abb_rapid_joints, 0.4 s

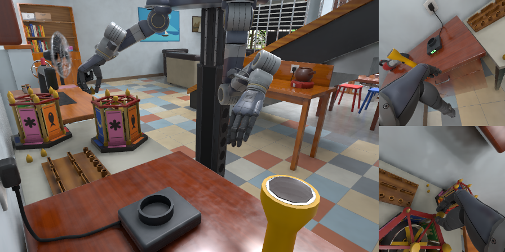R joints 48 63 -85 112 28 -100 82, 481 -203 974, 0 0 -100, 87 -50 0, 12, tips 15 32 124, 24 56 125, 7 62 125, -10 41 59, -21 40 54. L joints 33 1 18 117 27 -92 -43, 350 379 894, 0 0 -100, -100 0 0, 96, tips 15 12 123, 21 -106 124, 4 -106 125, -13 -107 122, -28 -104 102. Torso joints 622. Base. Camera 969 647 1181, -74 -56 -37, -60 80 1
T_ROB_R: MoveAbsJ [47.7,62.7,-85.5,111.7,28.1,-100.5,81.6], vmax, fine, tool0;
T_ROB_R: g_MoveTo 11.8;
T_ROB_R: Set_thumb [15.2,32.2,124.4];
T_ROB_R: Set_index [23.9,56.3,125.2];
T_ROB_R: Set_middle [6.6,61.7,125.3];
T_ROB_R: Set_ring [-10.0,41.3,59.3];
T_ROB_R: Set_little [-21.3,40.3,53.6];
T_ROB_L: MoveAbsJ [32.6,1.1,17.5,117.0,27.2,-92.0,-42.8], vmax, fine, tool0;
T_ROB_L: g_MoveTo 96.0;
T_ROB_L: Set_thumb [15.1,12.0,123.1];
T_ROB_L: Set_index [21.1,-105.7,124.2];
T_ROB_L: Set_middle [4.0,-106.2,125.3];
T_ROB_L: Set_ring [-12.5,-106.9,121.5];
T_ROB_L: Set_little [-28.1,-104.4,102.2];
Set_torso [622.4];
Set_base [0.0,0.0,0.0];

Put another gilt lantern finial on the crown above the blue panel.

T_ROB_R: MoveAbsJ [48.1,62.6,-85.8,111.8,27.8,-100.2,81.5], vmax, fine, tool0;
T_ROB_R: g_MoveTo 0.0;
T_ROB_R: Set_thumb [14.6,38.3,122.7];
T_ROB_R: Set_index [23.4,54.8,124.3];
T_ROB_R: Set_middle [6.4,56.8,123.6];
T_ROB_R: Set_ring [-10.5,41.8,59.8];
T_ROB_R: Set_little [-21.5,40.2,54.3];
Set_base [-0.1,0.2,0.0];
